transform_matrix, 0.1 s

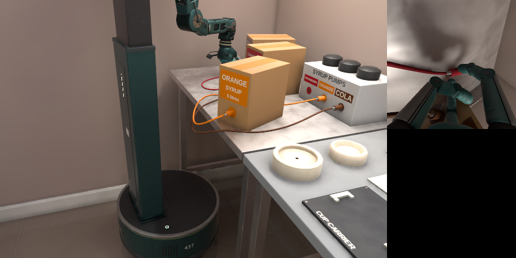R 435 141 838, 50 20 -84, 78 30 54, 35, tips 0 29 106, 21 12 152, -20 12 153. Base. Camera -418 -1195 1290, 38 81 -45, 91 -42 0
matrix: -0.363 0.784 0.504 0.435 0.932 0.303 0.200 0.141 0.004 0.542 -0.840 0.838; gripper: 0.035; thumb: 0.000 0.029 0.106; index: 0.021 0.012 0.152; middle: -0.020 0.012 0.153
base: 0.000 0.000 0.000

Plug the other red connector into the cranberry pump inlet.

matrix: -0.362 0.785 0.503 0.435 0.932 0.302 0.199 0.142 0.004 0.541 -0.841 0.831; thumb: 0.000 0.030 0.106; index: 0.021 0.013 0.152
